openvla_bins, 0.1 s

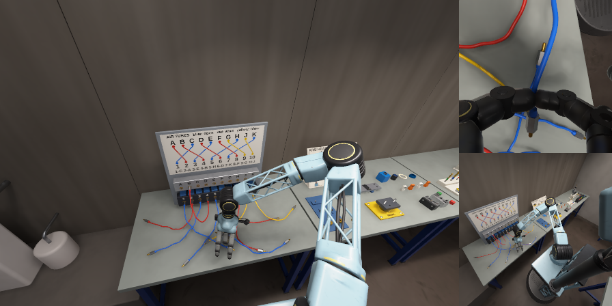R -11 432 940, -3 83 55, -19 54 -82, 0, tips 0 -11 157, 30 94 176, 0 7 159, -30 94 176. Base. Head -9 36. Camera 1003, 0 -81 -58

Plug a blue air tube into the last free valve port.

139 111 136 125 143 143 0 128 128 128 128 128 128 128 128 128 128 128 128 128 128 128 128 128
